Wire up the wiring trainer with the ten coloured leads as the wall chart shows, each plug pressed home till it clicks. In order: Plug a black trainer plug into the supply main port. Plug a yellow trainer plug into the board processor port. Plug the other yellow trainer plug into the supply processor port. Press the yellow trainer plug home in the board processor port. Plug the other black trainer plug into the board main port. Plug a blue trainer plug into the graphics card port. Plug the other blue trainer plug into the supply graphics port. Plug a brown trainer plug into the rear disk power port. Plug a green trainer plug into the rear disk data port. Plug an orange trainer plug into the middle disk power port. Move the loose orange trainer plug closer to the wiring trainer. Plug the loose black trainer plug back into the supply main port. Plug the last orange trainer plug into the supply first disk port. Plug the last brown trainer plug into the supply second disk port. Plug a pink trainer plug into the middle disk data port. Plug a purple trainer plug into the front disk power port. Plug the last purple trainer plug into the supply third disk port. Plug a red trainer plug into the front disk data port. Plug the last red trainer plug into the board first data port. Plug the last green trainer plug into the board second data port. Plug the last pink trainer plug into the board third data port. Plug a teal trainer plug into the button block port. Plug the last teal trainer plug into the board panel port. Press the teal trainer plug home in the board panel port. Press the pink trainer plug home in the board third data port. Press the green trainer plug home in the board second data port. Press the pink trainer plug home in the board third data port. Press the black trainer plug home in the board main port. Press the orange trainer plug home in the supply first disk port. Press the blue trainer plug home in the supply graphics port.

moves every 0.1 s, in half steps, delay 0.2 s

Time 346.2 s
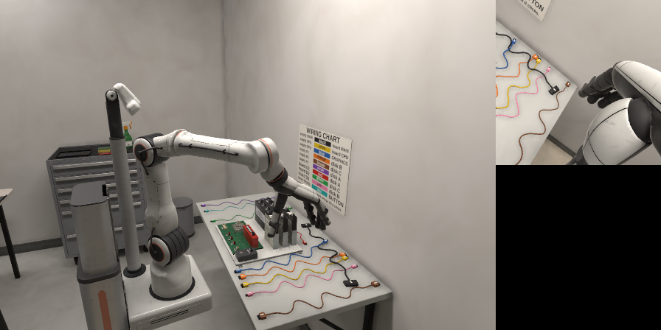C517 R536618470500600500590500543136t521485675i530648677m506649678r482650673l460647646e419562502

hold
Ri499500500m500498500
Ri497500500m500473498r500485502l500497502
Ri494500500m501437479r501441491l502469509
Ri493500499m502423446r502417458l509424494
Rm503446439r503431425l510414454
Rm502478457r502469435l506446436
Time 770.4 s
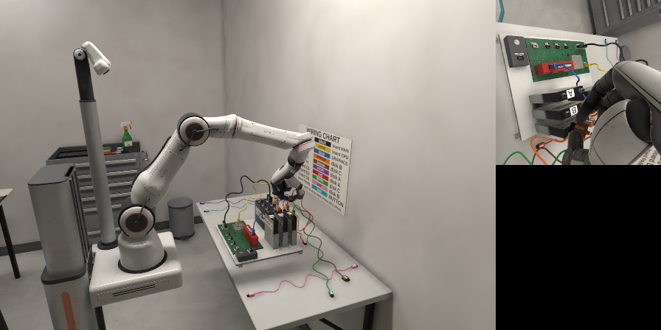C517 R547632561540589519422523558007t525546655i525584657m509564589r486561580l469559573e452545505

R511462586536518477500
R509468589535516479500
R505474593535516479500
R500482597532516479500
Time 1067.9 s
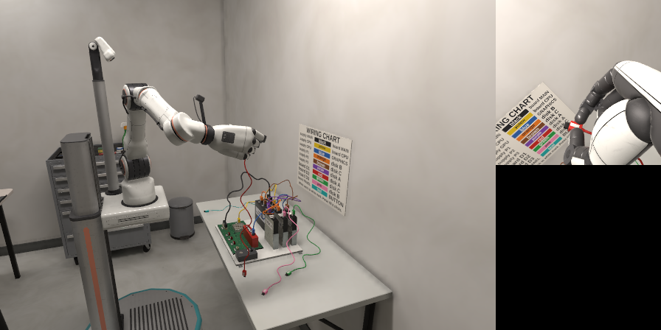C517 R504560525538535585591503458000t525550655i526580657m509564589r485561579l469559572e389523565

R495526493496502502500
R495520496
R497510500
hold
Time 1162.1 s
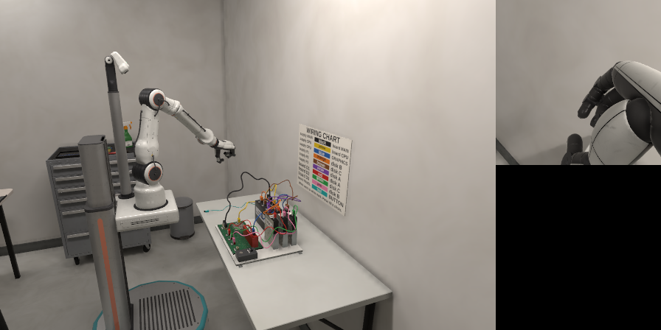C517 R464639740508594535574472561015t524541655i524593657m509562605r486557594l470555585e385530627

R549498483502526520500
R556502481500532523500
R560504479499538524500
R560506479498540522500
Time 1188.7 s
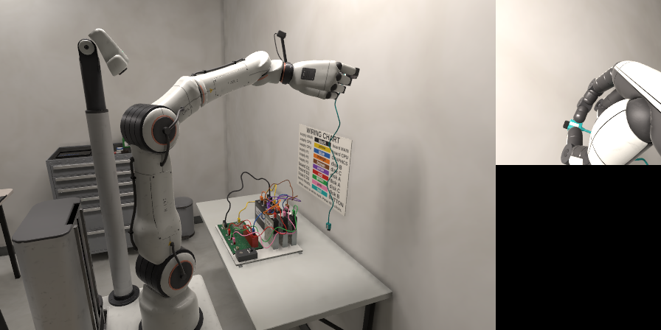C517 R579505505579519558559501419001t528550654i529580656m509564589r485561579l469560572e446529417

R503528490495464503500
R502524491496470502500
R502518491498476503500
R501516493498478503500
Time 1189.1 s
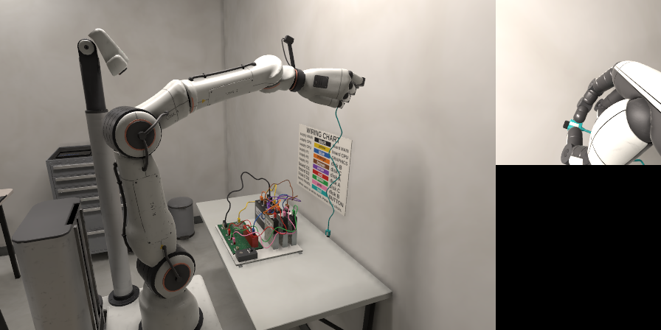C517 R579513505557525578581500441001t528550654i529580656m509564589r485561579l469560572e438530411

R502512494497480500500
R502512494497482500500
R502510494499484502500
R502510494499486502500
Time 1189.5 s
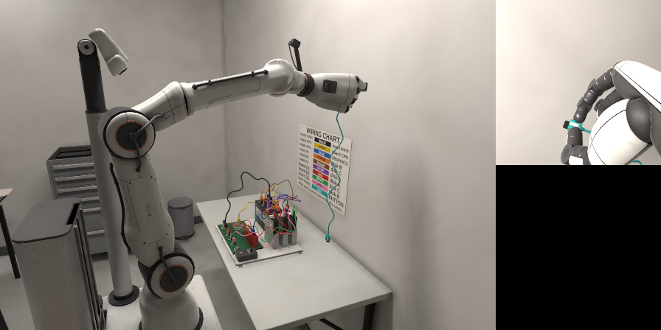C517 R578516504544527586589500455001t528550654i529580656m509564589r485561579l469560572e435530411

R501510496497486500500
R501512496497484500500
R501512496500484500500
R502512497500482500500
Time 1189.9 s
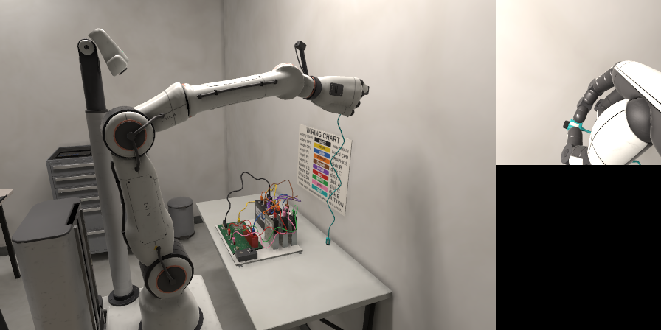C517 R578519504534529590594500465001t528550654i529580656m509564589r485561579l469560572e435530412

R502514497499480502500
R504516495497476500500
R504520495498474499500
R504522495498468499500
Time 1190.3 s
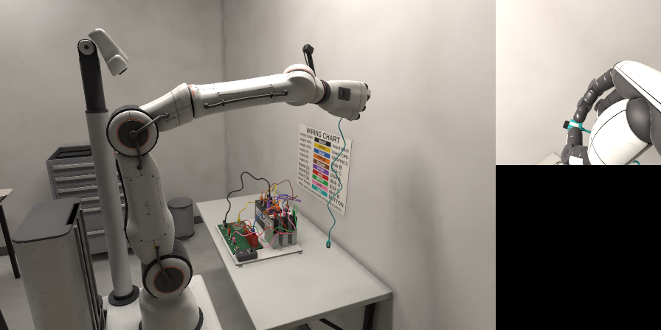C517 R578523504521530593598501478001t528550654i529580656m509564589r485561579l469560572e437529415

R505528497497464500500
R508532496497460500500
R508538496497456500500
R507544495498454499500
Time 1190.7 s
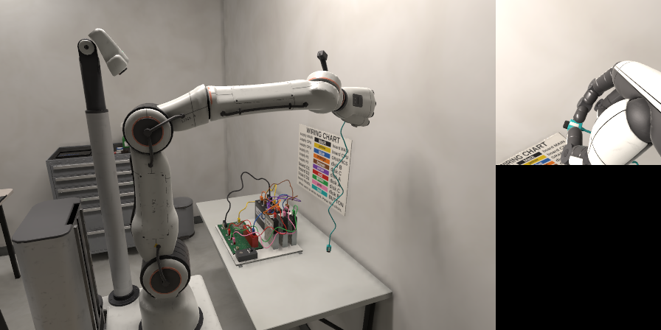C517 R578528504498532595600500502001t528550654i529580656m509564589r485561579l469560572e446529418

R505550497498452499500
R507554498497452500500
R507560498497454500500
R504562498497456500500
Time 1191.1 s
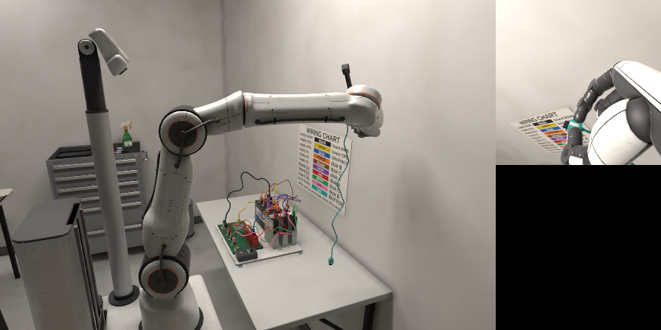C517 R578538503467535588594500535001t528550654i529580656m509564589r485561579l469560572e464530420

R503560500498460499500
R502556501498466499500
R500552500497472500500
R500542500499478502500
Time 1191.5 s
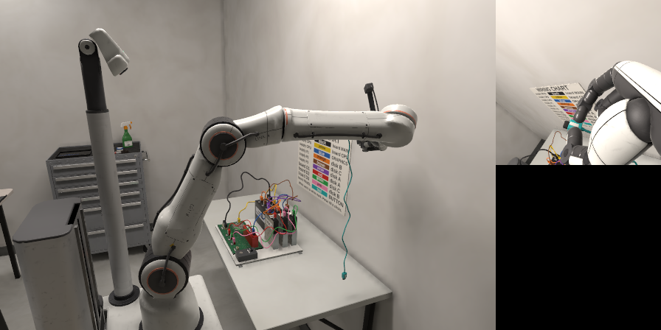C517 R578551502443537574579500561001t528550654i529580656m509564589r485561579l469560572e485537422

R500532500500484500500
R499518502
hold
hold
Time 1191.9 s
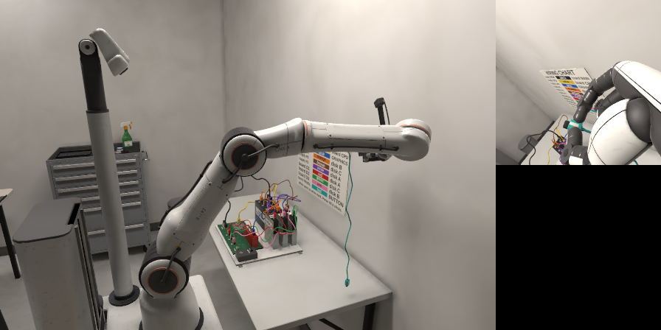C517 R578559502433537565570500572001t528550654i529580656m509564589r485561579l469560572e496544423

hold
hold
hold
hold
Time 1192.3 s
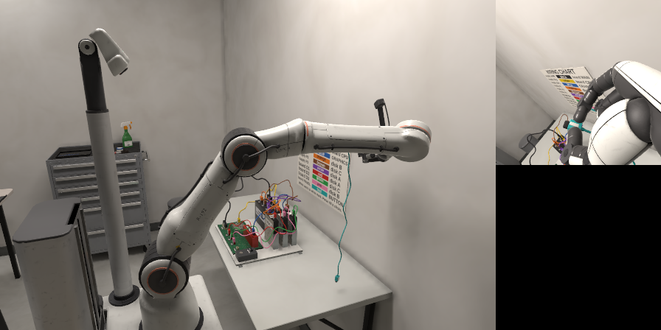C517 R578560502433537565570500572001t528550654i529580656m509564589r485561579l469560572e497544424

R496500499
hold
hold
hold
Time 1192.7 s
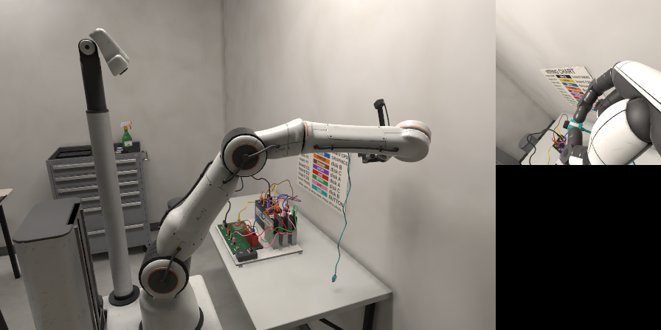C517 R578560502433537565570500572001t528550654i529580656m509564589r485561579l469560572e497544424

hold
hold
hold
hold
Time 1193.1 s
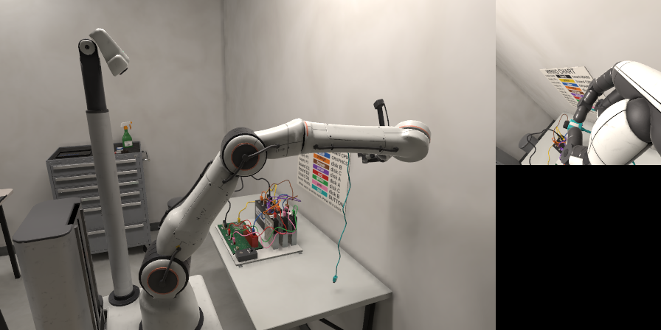C517 R578560502433537565570500572001t528550654i529580656m509564589r485561579l469560572e497544424

hold
hold
hold
hold
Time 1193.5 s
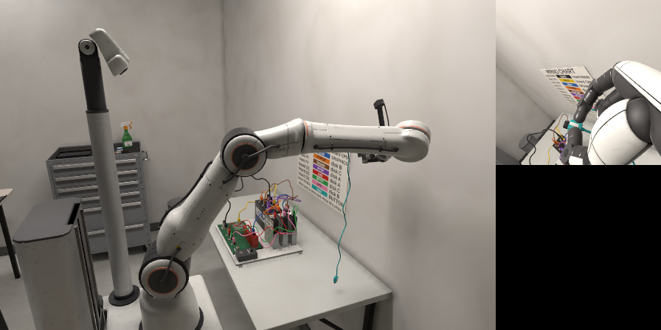C517 R578560502433537565570500572001t528550654i529580656m509564589r485561579l469560572e497544424

hold
hold
hold
hold
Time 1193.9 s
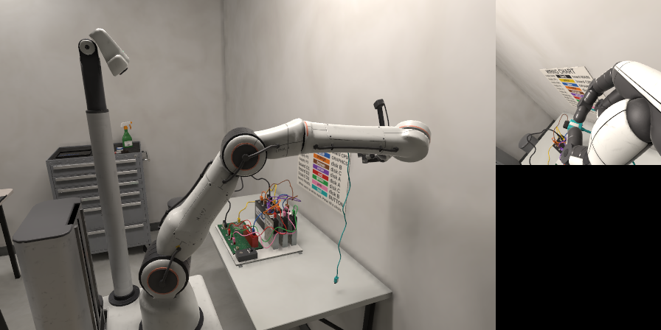C517 R578560502433537565570500572001t528550654i529580656m509564589r485561579l469560572e497544424

hold
hold
hold
hold
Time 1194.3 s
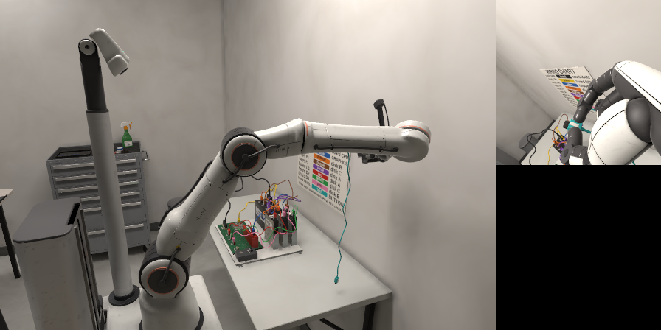C517 R578560502433537565570500572001t528550654i529580656m509564589r485561579l469560572e497544424

hold
hold
R496504499
R494510501
R493518502498500499500
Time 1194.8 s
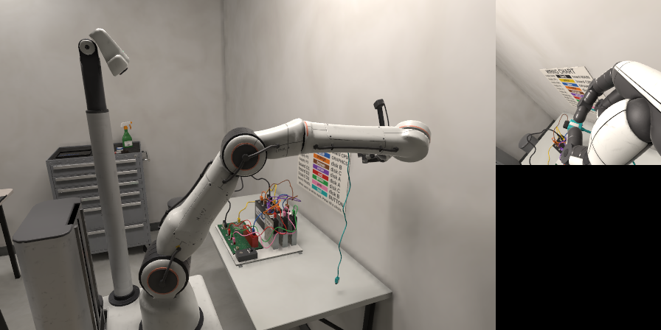C517 R578560502433537565570500572001t528550654i529580656m509564589r485561579l469560572e497544424

R488526506
R480538512497498498500
R468550521495498493500
R448552533488496486500
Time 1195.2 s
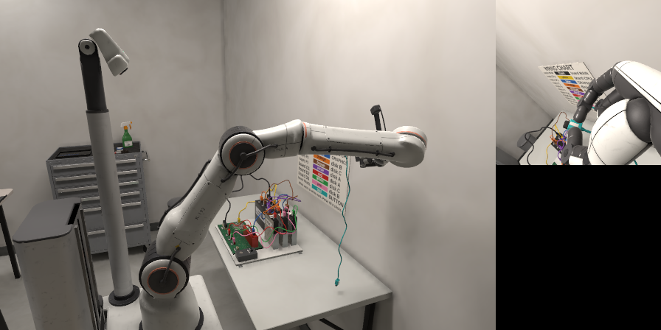C517 R576565504433538564570500572001t528550654i529580656m509564589r485561579l469560572e495543424

R432546543481494479500
R426546548476494476500
R427550547476494476500
R431556545477492474500
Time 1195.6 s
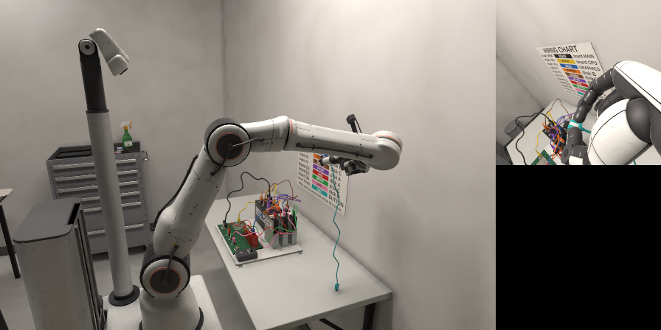C517 R567576510435548559567500574001t528550654i529580656m509564589r485561579l469560572e487539426

R434562542476492473500
R438566540477494474500
R439568538477496474500
R440568537478496473500
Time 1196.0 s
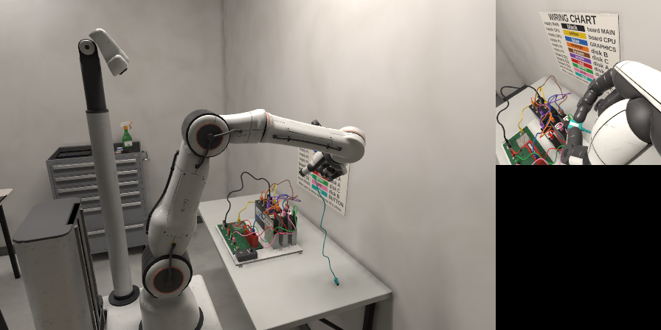C517 R553590519444569546563501577001t528550654i529580656m509564589r485561579l469560572e475534428

R439570538478494473500
R440570537482492471500
R443566536486490469500
R448558533490488464500
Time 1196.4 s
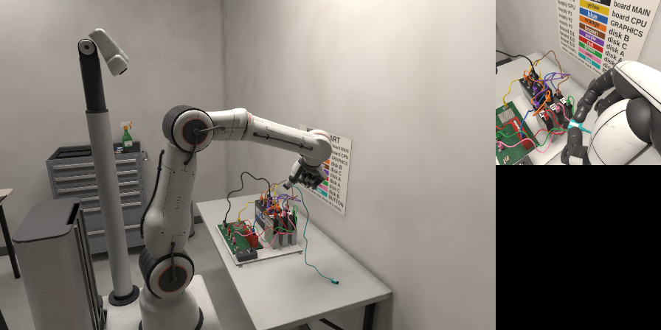C517 R539608528459586529560501580001t528550654i529580656m509564589r485561579l469560572e465531428

R457548532491486460500
R462540529494486457500
R463538527495486455500
R464536525496486456500
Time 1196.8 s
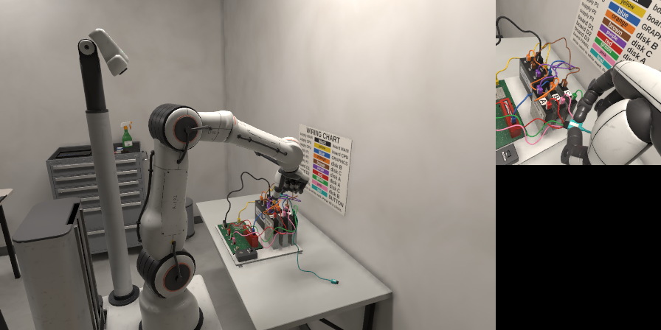C517 R530621535482596519551493586001t528550654i529580656m509564589r485561579l469560572e458530427

R466536524496484456500
R468534521496484456500
R468536521498484455500
R469536519498484455500
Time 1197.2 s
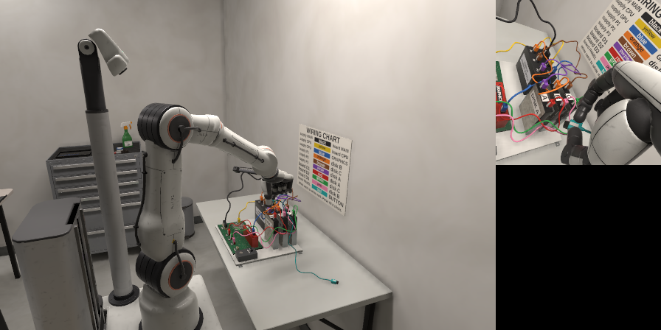C517 R525630541512598515536482592001t528550654i529580656m509564589r485561579l469560572e453529425

R469538519495482455500
R467540519495482455500
R467540519496482456500
R466542517495480455500
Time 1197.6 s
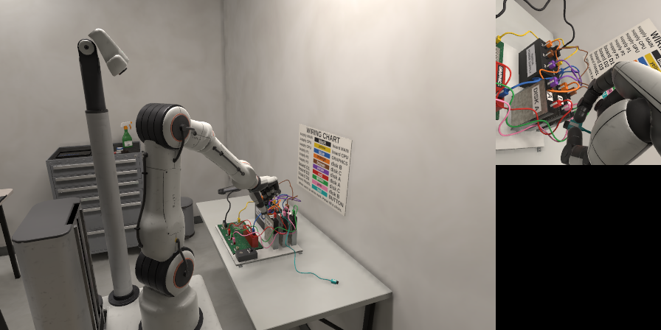C517 R520638546543589515516476596001t528550654i529580656m509564589r485561579l469560572e452529426

R468546515495478455500
R469552514494478457500
R467558512492478455500
R467564512491476457500
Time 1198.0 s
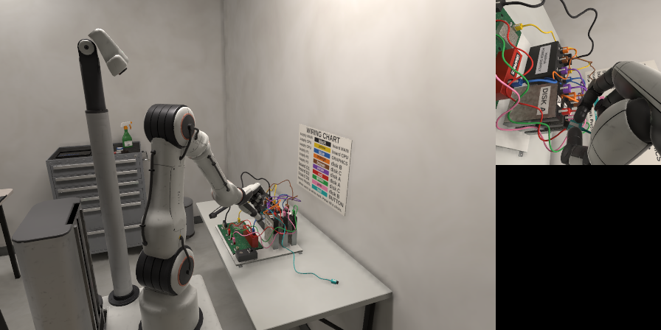C517 R514646550568571520494478597001t528550655i529580656m509564589r485561579l469560572e453530434

R467572509490476461500
R467584507490480471500
R471592505488484480500
R479584504487490490500
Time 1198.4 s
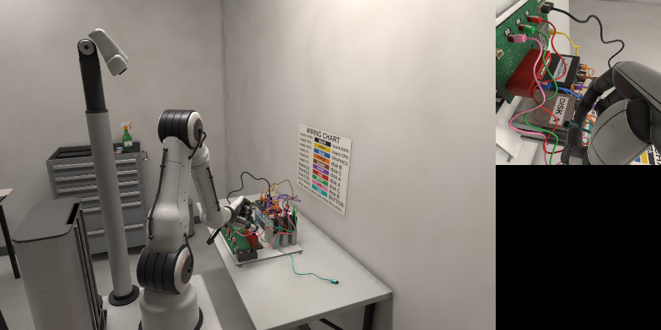C517 R508658553581551528475488596001t528550655i529580656m509564589r485561579l469560572e455536452

R487570500488494498500
R494550498492498504500
R498536496495498503500
R500522497
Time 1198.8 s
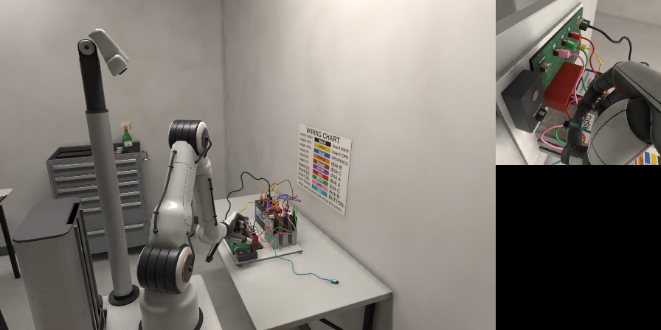C517 R503677554583546530466501594001t528550654i529580656m509564589r485561579l469560572e457545468

R501514498498500503500
R501508498
R500506497
hold
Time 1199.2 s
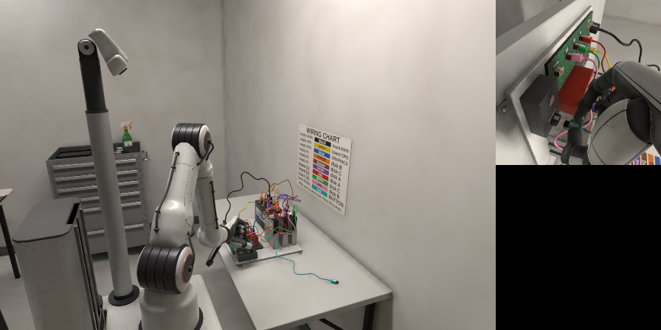C517 R503682554583548529466502594001t528550654i529580656m509564589r485561579l469560572e458548472

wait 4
R501498498
hold
R501498498
hold
hold
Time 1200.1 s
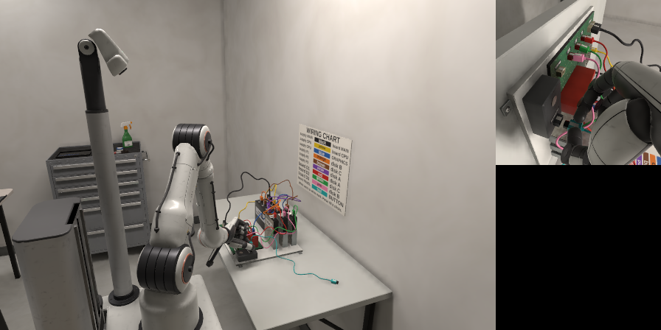C517 R504683554582549529466502594001t528550654i529580656m509564589r485561579l469560572e458549473

hold
R500500500497500500500
R502502501496498502500
R500502503
R500502500
R500502500
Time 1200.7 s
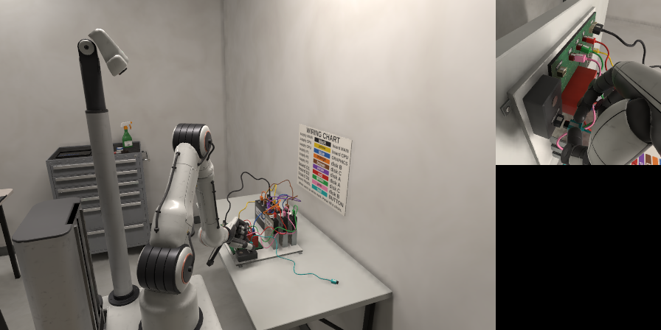C517 R504683554582550528466504594001t528550654i529580656m509564589r485561579l469560572e459548473

R500504497
R500504497
R500504497
R500504497
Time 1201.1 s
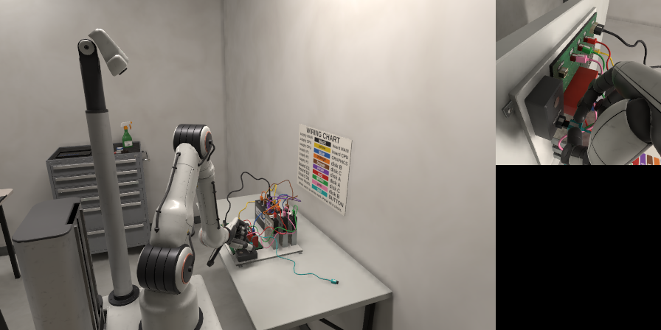C517 R504684554582550528465504594001t528550655i529580656m509564589r485561579l469560572e459549473

R500502497499500502500
hold
hold
R500500497503500500500
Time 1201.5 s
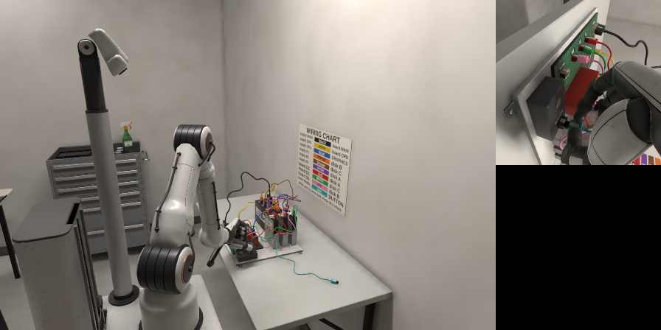C517 R504685555582550528465504594001t528550654i529580656m509564589r485561579l469560572e459549474

hold
R500502497504500498500
hold
R500504497
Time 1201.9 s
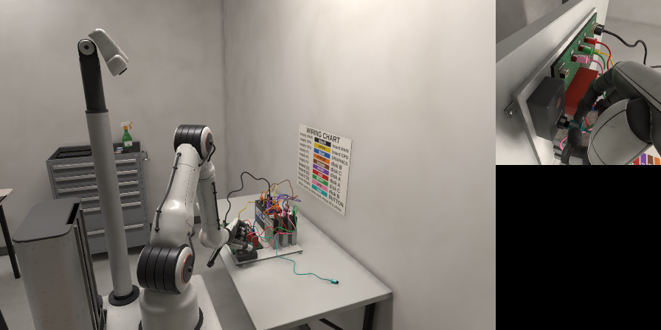C517 R504685555582550529465503594001t528550654i529580656m509564589r485561579l469560572e459549474

R500504497504500498500
hold
R500504497
hold
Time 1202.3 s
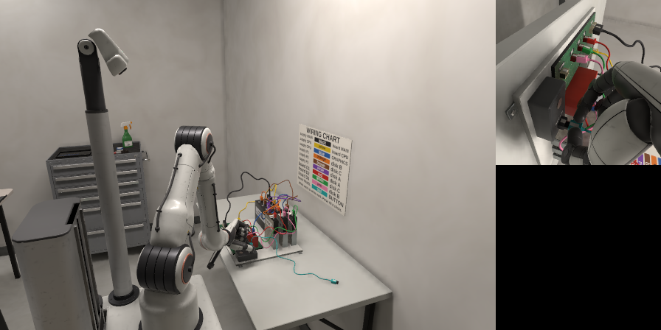C517 R504685555582548530465501594001t527550654i529580656m509564589r485561579l469560572e459551475

hold
R500506497
R500506497501500498500
R500510497502500497500
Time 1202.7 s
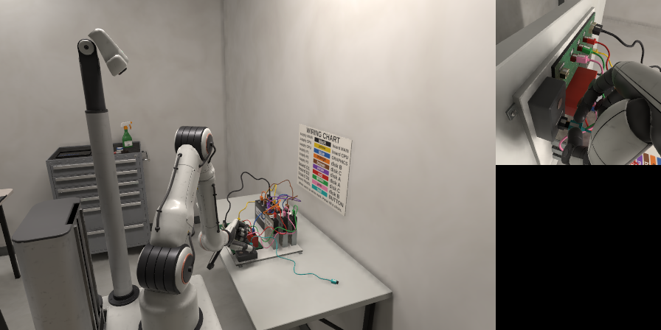C517 R504685555582548530465501594001t527550654i529580656m509564589r485561579l469560572e459551476

R499512494504500498500
R499514494504500498500
R501516496
R502518494501502498500
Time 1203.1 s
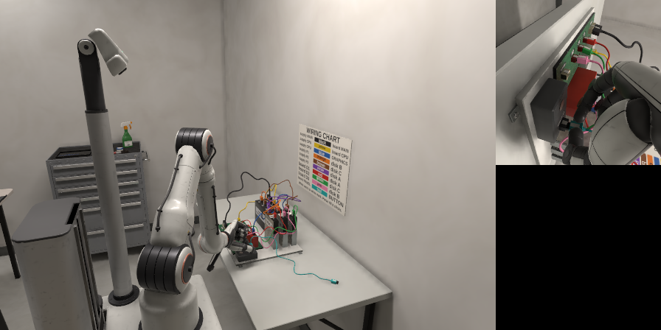C517 R503686555583546532465499594001t526550654i529581657m509564589r485561579l469560572e459552477

hold
R501510496
hold
R501506496497500500500
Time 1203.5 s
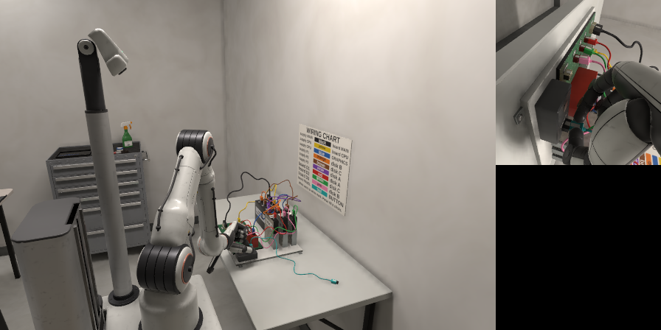C517 R503687555583545532465498594001t526550654i529580656m509564589r485561579l469560572e459554479

R501502496496500502500
R502500497t506517493
hold
hold
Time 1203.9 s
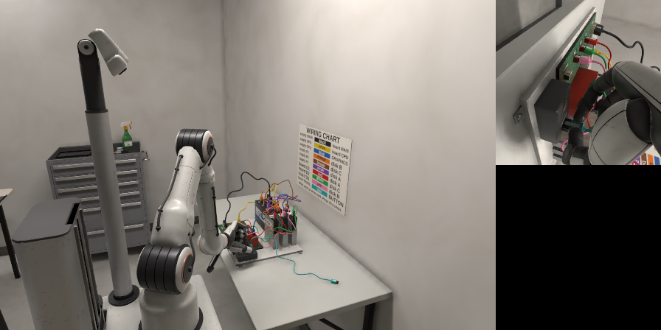C517 R503687555583546531465499594001t527550654i529580656m509564589r485561579l469560572e459553478

hold
R500500497t503509496i500491495
R501498498t499500500i500499500
R501498498t499499500i500501500
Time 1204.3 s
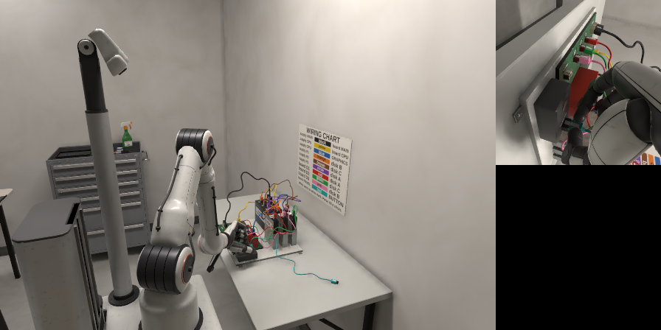C517 R503687555583546531465499594001t527550655i529580656m509564589r485561579l469560572e459553478

Rt499498500i500502500
R497496498t500498500i500502500
R494492495t500497500i500502500
R486486492t500495500i499507500m500499506r500498505l501497503
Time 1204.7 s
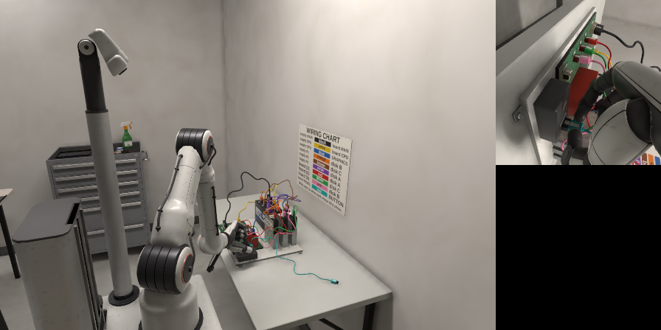C517 R503687554583546531465499594004t527548655i528582657m509564589r485561579l469560572e459553478

R480478489t499498500i498506500m500499508l500498504
R474470487t498499500i497504500m500499508r500498510l501497508
R470470486m499500508r500498507l501499505
R479478491m499499508r500500505
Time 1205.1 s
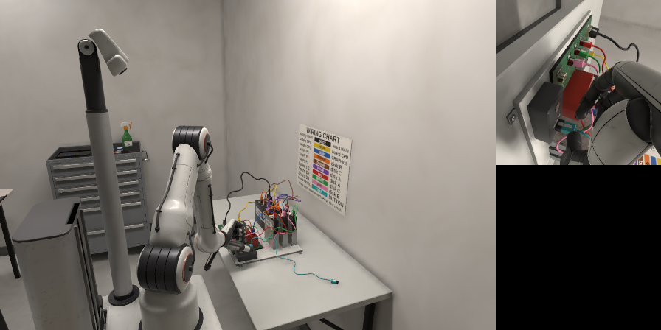C517 R500683553583546531465499594011t526544655i527589657m509563596r486559584l469558576e457551476

Rr500500503l501500502
Rm500500503r500500503l500500502
Rl500500502
R502496497t499498500i499503500m500500501r500499502l500500502
